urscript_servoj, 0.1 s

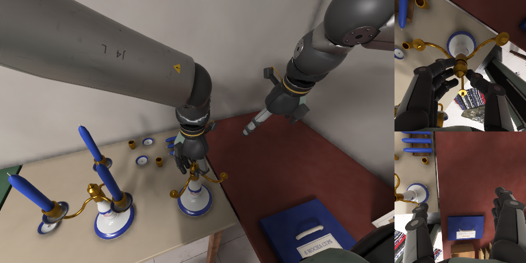R joints 168 62 -139 133 -83 19 -125, 432 -359 310, 33 -10 -94, 6 -99 13, 126, tips 0 -75 145, 23 74 147, 0 74 147, -23 74 147. L joints 140 -14 -124 97 -37 42 -130, 431 -122 201, 2 2 -100, -92 -40 -3, 20, tips 0 19 145, 23 -17 146, 0 -19 147, -23 -9 144. Torso joints 684. Base. Camera 133 -31 619, 71 -25 -66, -34 -94 0
servoj([2.9378, 1.0761, -2.4204, 2.3176, -1.4551, 0.3331, -2.1861]) # right
rq_move(0) # right
set_thumb([0.000, -0.075, 0.145]) # right
set_index([0.023, 0.074, 0.147]) # right
set_middle([0.000, 0.074, 0.147]) # right
set_ring([-0.023, 0.074, 0.147]) # right
servoj([2.4444, -0.2525, -2.1608, 1.6949, -0.6541, 0.7266, -2.2656]) # left
rq_move(215) # left
set_thumb([0.000, 0.019, 0.145]) # left
set_index([0.023, -0.017, 0.146]) # left
set_middle([0.000, -0.019, 0.147]) # left
set_ring([-0.023, -0.009, 0.144]) # left
set_torso([0.684])
set_base([0.000, 0.000, 0.0000])

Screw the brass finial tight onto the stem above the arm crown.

servoj([2.9369, 1.0771, -2.4211, 2.3193, -1.4542, 0.3305, -2.1849]) # right
servoj([2.4448, -0.2508, -2.1713, 1.6959, -0.6394, 0.7174, -2.6218]) # left
rq_move(212) # left
set_thumb([0.000, 0.020, 0.145]) # left
set_index([0.023, -0.018, 0.146]) # left
set_middle([0.000, -0.020, 0.147]) # left
set_ring([-0.023, -0.011, 0.144]) # left
set_torso([0.686])
set_base([0.000, 0.000, -0.0001])
